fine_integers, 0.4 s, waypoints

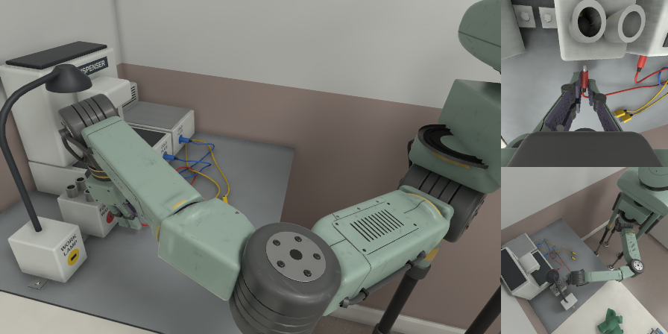R 779 -28 49, -3 -25 -97, -13 -96 26, 10. Base. Camera 528 458 503, 3 -85 -53, -99 -8 8
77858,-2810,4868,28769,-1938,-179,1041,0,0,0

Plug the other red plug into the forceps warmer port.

77972,-2746,4773,28795,-1983,-249,0,6,0,1
